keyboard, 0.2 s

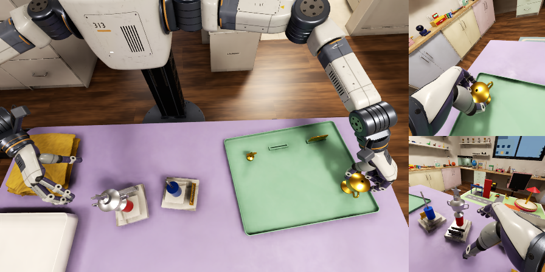R -399 539 148, 61 79 -5, 19 -21 -96, 96, tips 15 -12 123, 21 106 124, 4 106 125, -13 107 122, -28 104 102. L 432 633 144, -15 97 -21, -80 0 60, 30, tips 15 -15 124, 15 -76 125, 6 -44 70, -10 -40 62, -20 -39 56. Base. Camera 700, -5 89 44, 100 6 0

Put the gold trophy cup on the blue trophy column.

L> r3 x15 middle 0 0 -2 ring 0 0 -1 little 0 -1 -1
